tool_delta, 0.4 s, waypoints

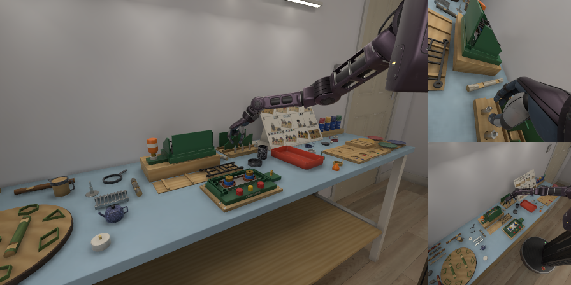R 102 281 939, 0 100 0, -96 0 27, 23, tips 12 22 105, 20 57 105, 5 57 105, -8 33 55, -18 33 50. Base. Camera 355, 0 29 96, 100 1 0

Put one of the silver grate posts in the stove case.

R505501531500500500499t500500500i500500500m500500500r500501500l501500501 B500500500
